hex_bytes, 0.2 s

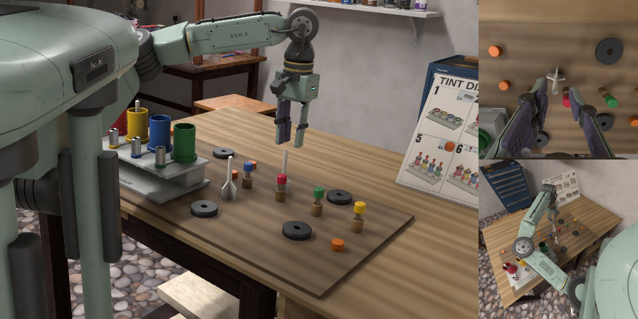R 138 355 1066, 0 100 0, 77 0 -64, 30. Base. Camera 498, 2 36 93, 100 -6 0

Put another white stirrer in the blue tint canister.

8017D68C4800800800BFF800800800
